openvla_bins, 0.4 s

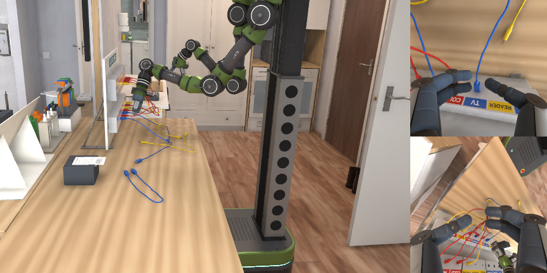R -180 -324 2219, -23 97 2, 84 21 -51, 20, tips 0 -19 130, 12 18 131, -12 18 131. L -350 -113 1862, -30 85 42, -1 44 -90, 19, tips 0 18 129, 12 -18 131, -12 -18 130. Base. Camera 1429, 5 -95 -31

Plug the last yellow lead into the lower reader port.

128 128 128 128 128 128 41 128 128 128 128 128 128 128 128 128 152 186 110 105 181 122 40 128 129 129 128 128 128 128 128 128 128 128 128
